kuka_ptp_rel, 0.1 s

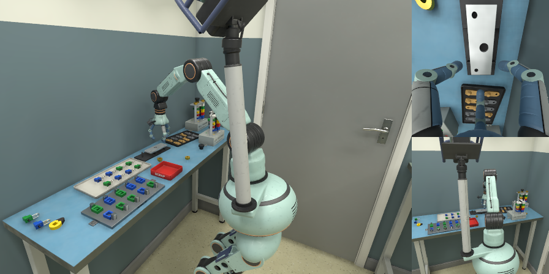R joints 17 33 83 3 55 17, 528 -161 74, 0 0 -100, 82 -57 0, 75, tips 0 -45 146, 39 23 147, -40 23 147. Torso joints 244. Base. Camera -291 897 597, 41 -84 -36, -89 -45 3

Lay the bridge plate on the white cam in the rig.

PTP_REL {A1 -0.11, A2 0.18, A3 0.26, A4 -0.01, A5 -0.44, A6 0.09}
GRIP(74.6)
